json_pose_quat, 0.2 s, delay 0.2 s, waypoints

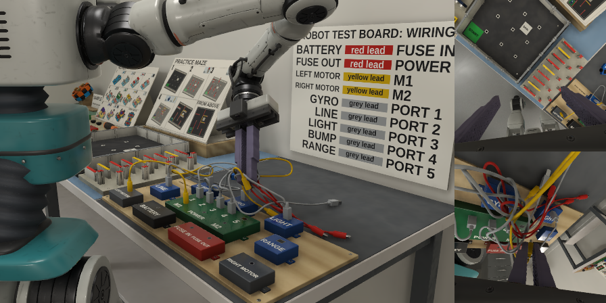R 74 -450 110, -68 0 -73, -39 -85 36, 10. L 439 -45 330, 0 0 -100, 0 -100 0, 128. Base. Camera -709 -446 364, 97 4 -25, 4 -100 0
{"right": {"position": [0.074, -0.450, 0.110], "rotation": [0.102, 0.894, -0.258, -0.351], "gripper": 0.010}, "left": {"position": [0.439, -0.045, 0.330], "rotation": [0.001, -1.000, -0.001, 0.000], "gripper": 0.128}, "base": [0.000, 0.000, 0.000]}

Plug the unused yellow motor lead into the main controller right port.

{"right": {"position": [0.050, -0.413, 0.117], "rotation": [-0.003, 0.921, -0.064, -0.385], "gripper": 0.000}, "left": {"position": [0.439, -0.042, 0.330], "rotation": [0.000, -1.000, -0.001, 0.000]}, "base": [0.000, 0.000, 0.001]}
